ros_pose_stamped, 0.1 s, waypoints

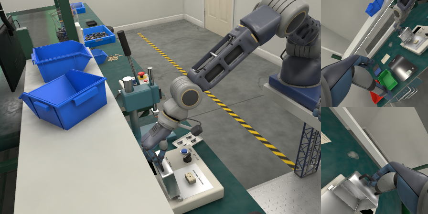R 865 32 933, 1 0 -100, 100 0 1, 0, tips 12 32 104, 17 40 105, 3 40 103, -11 45 101. L 564 299 1170, 0 0 -100, -100 0 0, 81, tips 13 10 103, 18 -89 104, 3 -89 105, -11 -90 102. Camera 1021 608 1482, -26 -81 -53, -93 36 -9
right_pose: {position: {x: 0.8652, y: 0.0323, z: 0.9325}, orientation: {x: 0.709, y: 0.706, z: 0.002, w: 0.003}}
right_gripper: {position: 0.0000}
right_thumb: {thumb_x: 0.0124, thumb_y: 0.0322, thumb_z: 0.1039}
right_index: {index_x: 0.0168, index_y: 0.0399, index_z: 0.1047}
right_middle: {middle_x: 0.0033, middle_y: 0.0398, middle_z: 0.1028}
right_ring: {ring_x: -0.0106, ring_y: 0.0454, ring_z: 0.1009}
left_pose: {position: {x: 0.5643, y: 0.2990, z: 1.1695}, orientation: {x: 0.707, y: -0.707, z: -0.001, w: 0.001}}
left_gripper: {position: 0.0806}
left_thumb: {thumb_x: 0.0126, thumb_y: 0.0103, thumb_z: 0.1033}
left_index: {index_x: 0.0178, index_y: -0.0890, index_z: 0.1043}
left_middle: {middle_x: 0.0034, middle_y: -0.0895, middle_z: 0.1053}
left_ring: {ring_x: -0.0106, ring_y: -0.0901, ring_z: 0.1021}

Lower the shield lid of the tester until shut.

right_pose: {position: {x: 0.8621, y: 0.0319, z: 0.9362}, orientation: {x: 0.708, y: 0.706, z: 0.007, w: 0.006}}
right_thumb: {thumb_x: 0.0154, thumb_y: 0.0510, thumb_z: 0.0964}
right_index: {index_x: 0.0158, index_y: 0.0290, index_z: 0.0997}
right_middle: {middle_x: 0.0033, middle_y: 0.0389, middle_z: 0.1022}
right_ring: {ring_x: -0.0106, ring_y: 0.0452, ring_z: 0.1009}
left_pose: {position: {x: 0.5644, y: 0.2984, z: 1.1693}, orientation: {x: 0.707, y: -0.707, z: 0.000, w: 0.000}}
